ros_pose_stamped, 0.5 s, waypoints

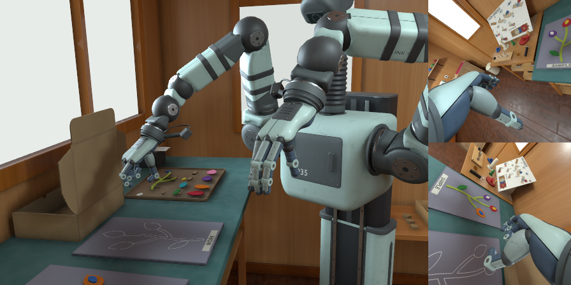R 468 -274 175, 1 0 -100, 100 -4 1, 27, tips 13 12 91, 13 66 92, 5 36 62, -9 33 55. L 504 166 291, 0 0 -100, -100 0 0, 81, tips 13 10 103, 18 -89 104, 3 -89 105, -11 -90 102. Base. Camera 971 526 475, -67 -71 -21, -72 69 -3
right_pose: {position: {x: 0.4678, y: -0.2737, z: 0.1752}, orientation: {x: 0.720, y: 0.694, z: 0.004, w: 0.001}}
right_gripper: {position: 0.0267}
right_thumb: {thumb_x: 0.0133, thumb_y: 0.0118, thumb_z: 0.0914}
right_index: {index_x: 0.0132, index_y: 0.0660, index_z: 0.0916}
right_middle: {middle_x: 0.0048, middle_y: 0.0364, middle_z: 0.0623}
right_ring: {ring_x: -0.0085, ring_y: 0.0335, ring_z: 0.0554}
left_pose: {position: {x: 0.5038, y: 0.1663, z: 0.2913}, orientation: {x: 0.707, y: -0.707, z: 0.000, w: 0.000}}
left_gripper: {position: 0.0806}
left_thumb: {thumb_x: 0.0126, thumb_y: 0.0103, thumb_z: 0.1033}
left_index: {index_x: 0.0177, index_y: -0.0890, index_z: 0.1043}
left_middle: {middle_x: 0.0034, middle_y: -0.0895, middle_z: 0.1053}
left_ring: {ring_x: -0.0106, ring_y: -0.0901, ring_z: 0.1021}
base: {forward: 0.0000, left: 0.0000, turn_left: 0.000}

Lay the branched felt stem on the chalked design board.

right_pose: {position: {x: 0.3927, y: -0.3620, z: 0.1314}, orientation: {x: 0.759, y: 0.651, z: 0.003, w: 0.000}}
right_gripper: {position: 0.0154}
right_thumb: {thumb_x: 0.0142, thumb_y: 0.0187, thumb_z: 0.0906}
right_index: {index_x: 0.0142, index_y: 0.0590, index_z: 0.0905}
right_middle: {middle_x: 0.0047, middle_y: 0.0363, middle_z: 0.0630}
right_ring: {ring_x: -0.0085, ring_y: 0.0335, ring_z: 0.0553}
left_pose: {position: {x: 0.5036, y: 0.1658, z: 0.2914}, orientation: {x: 0.707, y: -0.707, z: 0.000, w: -0.001}}
base: {forward: 0.0001, left: 0.0001, turn_left: 0.001}
